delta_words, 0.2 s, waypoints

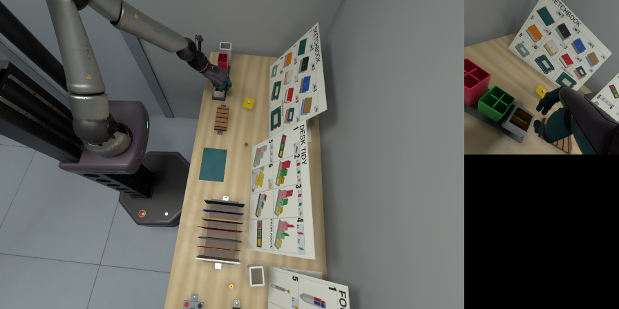R -42 789 633, 0 100 1, 99 0 -11, 17, tips 16 33 123, 23 66 125, 6 66 124, -10 40 59, -21 40 54. Base. Camera 881, 1 93 36, 100 -1 0

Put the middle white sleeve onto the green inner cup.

R right 10 up 10 near 70 tipright 1 open 39t499475502i500519501m500519501r500500506l500499503 B500500500
